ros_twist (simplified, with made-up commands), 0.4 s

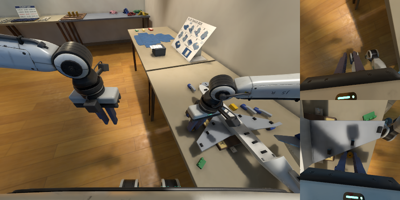R 370 -210 18, 0 0 -100, -26 97 0, 25. L 356 161 109, 0 0 -100, -2 -100 0, 25. Base. Head 0 49. Camera 148 0 475, 66 0 -75, 0 -100 0

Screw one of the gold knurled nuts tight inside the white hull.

right_twist: {linear: {x: 0.001, y: 0.000, z: 0.022}, angular: {x: 0.00, y: 0.00, z: 0.00}}
right_gripper: {position: 0.014}
left_twist: {linear: {x: 0.000, y: 0.000, z: 0.000}, angular: {x: 0.00, y: 0.00, z: 0.00}}
left_gripper: {position: 0.025}
cmd_vel: {linear: {x: 0.000, y: 0.000}, angular: {z: 0.000}}
head: {pan: 0.00, tilt: 0.00}
